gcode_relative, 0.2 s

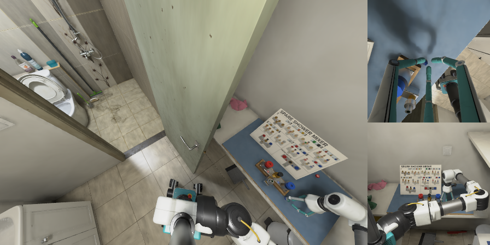R 156 -671 910, 0 0 -100, -71 71 0, 19, tips 0 -18 199, 13 8 199, -14 8 199. Base. Camera 91 -2 1827, 50 8 -86, 15 -99 -1

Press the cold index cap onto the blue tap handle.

G91 G1 X2.7 Y0.9 Z1.2 A0.0 B0.0 C0.0 S33.9
M100 (index) 1.0 0.3 -0.2
